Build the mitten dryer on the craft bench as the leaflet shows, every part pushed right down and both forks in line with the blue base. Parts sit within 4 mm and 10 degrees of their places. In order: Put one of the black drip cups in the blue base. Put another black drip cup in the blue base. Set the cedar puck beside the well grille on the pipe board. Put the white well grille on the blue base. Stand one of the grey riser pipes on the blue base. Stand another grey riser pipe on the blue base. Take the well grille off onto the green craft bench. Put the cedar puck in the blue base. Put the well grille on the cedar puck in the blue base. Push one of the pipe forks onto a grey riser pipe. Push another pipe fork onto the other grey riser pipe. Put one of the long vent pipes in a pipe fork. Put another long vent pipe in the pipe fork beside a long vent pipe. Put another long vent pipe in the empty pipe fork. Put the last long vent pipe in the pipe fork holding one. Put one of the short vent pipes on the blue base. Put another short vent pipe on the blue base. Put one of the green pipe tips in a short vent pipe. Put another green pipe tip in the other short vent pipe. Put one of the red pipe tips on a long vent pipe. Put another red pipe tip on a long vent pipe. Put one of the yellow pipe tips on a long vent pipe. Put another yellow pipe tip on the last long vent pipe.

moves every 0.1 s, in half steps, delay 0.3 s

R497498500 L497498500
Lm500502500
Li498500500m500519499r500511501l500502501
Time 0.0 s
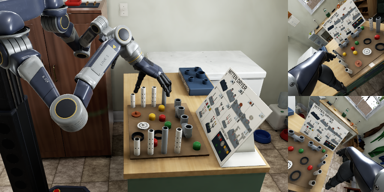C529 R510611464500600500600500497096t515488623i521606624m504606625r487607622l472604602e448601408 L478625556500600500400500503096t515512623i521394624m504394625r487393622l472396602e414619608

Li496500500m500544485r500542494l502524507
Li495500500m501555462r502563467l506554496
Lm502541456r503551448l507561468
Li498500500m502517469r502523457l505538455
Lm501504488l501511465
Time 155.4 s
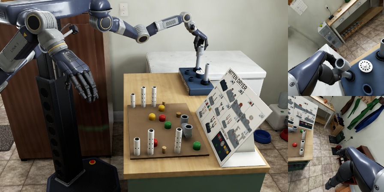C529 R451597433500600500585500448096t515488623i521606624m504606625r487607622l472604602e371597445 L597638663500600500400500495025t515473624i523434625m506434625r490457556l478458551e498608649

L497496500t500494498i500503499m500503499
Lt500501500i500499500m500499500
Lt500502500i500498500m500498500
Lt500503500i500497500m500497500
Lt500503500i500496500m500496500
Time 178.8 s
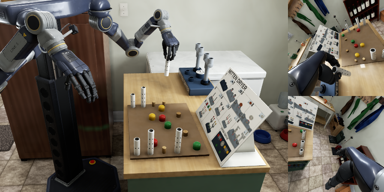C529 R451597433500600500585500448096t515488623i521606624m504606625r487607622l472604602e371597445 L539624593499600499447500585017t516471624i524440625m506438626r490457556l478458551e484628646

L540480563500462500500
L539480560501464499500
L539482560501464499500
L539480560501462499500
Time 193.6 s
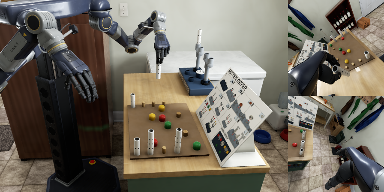C529 R451597433500600500585500448096t515488623i521606624m504606625r487607622l472604602e371597445 L526625585500600499478501598017t515470624i524438625m507438625r490458556l478459551e483624651

L551480554500464500500e502476518
L549480553501462499500e505478515
L546480550501462499500e505480513
L546480550501464499500
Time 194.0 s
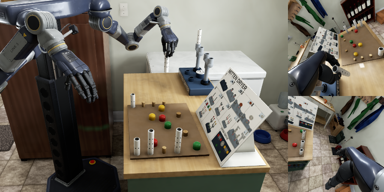C529 R451597433500600500585500448096t515488623i521606624m504606625r487607622l472604602e371597445 L538620597500600499452500588017t515470624i524438625m507438625r490458556l478459551e483620655

L545480551500464500500
L545480551500462500500
L546480550501462499500
L548478551501464499500
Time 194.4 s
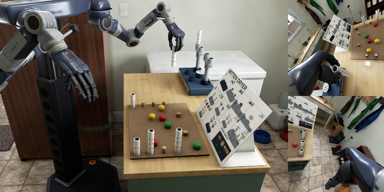C529 R451597433500600500585500448096t515488623i521606624m504606625r487607622l472604602e371597445 L550616608500600500429500571017t515470624i524438625m507438625r490458556l478459551e484615658

L548480551501464499500e511470508
L548480551501464499500
L548478554501464499500
L549478556500462500500
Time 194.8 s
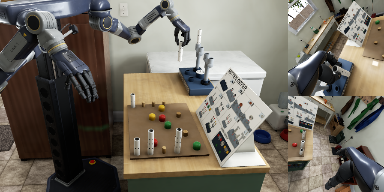C529 R451597433500600500585500448096t515488623i521606624m504606625r487607622l472604602e371597445 L560612619500600500412500548017t515470624i524438625m507438625r490458556l478459551e487610659

L552478555500462500500
L555476558501464499500
L558474561501464499500
L559474565501462499500
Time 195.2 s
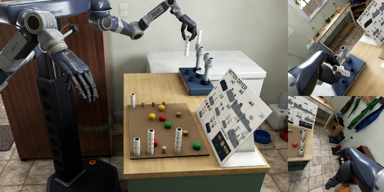C529 R451597433500600500585500448096t515488623i521606624m504606625r487607622l472604602e371597445 L572608631499600500402499521017t515470624i524438625m507438625r490458556l478459551e491603659

L564472569501464499500
L565472568500468497500
L554478557501476499500
L541484544501482499500
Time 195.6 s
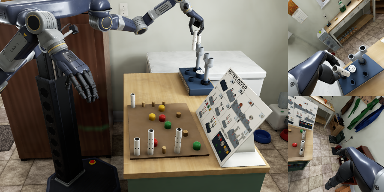C529 R451597433500600500585500448096t515488623i521606624m504606625r487607622l472604602e371597445 L586603644499600500400499494017t515470624i524438625m507438625r490458556l478459551e498593656

L525494529503490497500
L512504517503496497500
L504508507501498499500
L500506503
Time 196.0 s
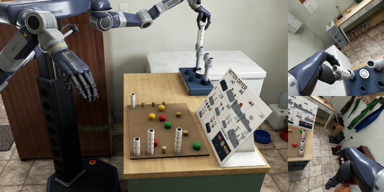C529 R451597433500600500585500448096t515488623i521606624m504606625r487607622l472604602e371597445 L597599656499600500403499476017t515470624i524438625m507438625r490458556l478459551e503584651

L499504501
hold
hold
hold
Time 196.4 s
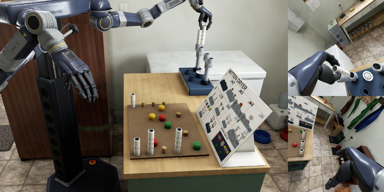C529 R451597433500600500585500448096t515488623i521606624m504606625r487607622l472604602e370597445 L599600658500600500403500475017t515470624i524438625m507438625r490458556l478459551e504584651

hold
hold
L494496497
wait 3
L494504494
